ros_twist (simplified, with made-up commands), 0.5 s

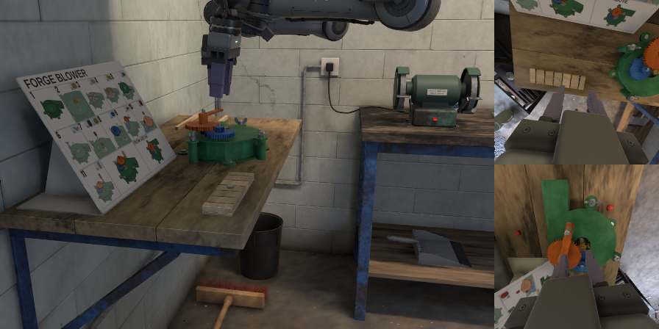R 372 -34 1028, 2 -3 -100, -96 -29 -1, 33. L 262 243 1070, 13 1 -99, 9 -100 0, 44. Base. Camera -130 1231 1217, 30 -91 -29, -95 -32 0

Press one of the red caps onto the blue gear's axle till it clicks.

right_twist: {linear: {x: -0.146, y: -0.163, z: -0.002}, angular: {x: 0.04, y: 0.04, z: 0.94}}
right_gripper: {position: 0.033}
left_twist: {linear: {x: 0.000, y: 0.000, z: 0.000}, angular: {x: 0.00, y: 0.00, z: 0.00}}
left_gripper: {position: 0.044}
cmd_vel: {linear: {x: 0.000, y: 0.000}, angular: {z: 0.000}}
